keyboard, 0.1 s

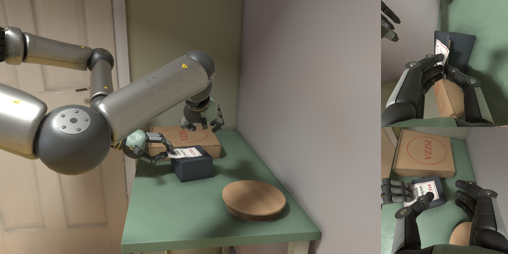R 38 253 815, 11 64 76, 97 -25 7, 43, tips 0 -31 145, 23 30 146, 0 30 147, -23 30 147. L -76 353 841, 88 37 31, -35 93 -14, 0, tips 0 5 143, 23 -10 146, 0 -10 143, -23 -9 147. Base. Camera 440, 0 30 95, 100 0 0

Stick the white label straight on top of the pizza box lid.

L> a1 r11 s1 thumb 0 3 2 ring 0 -1 1
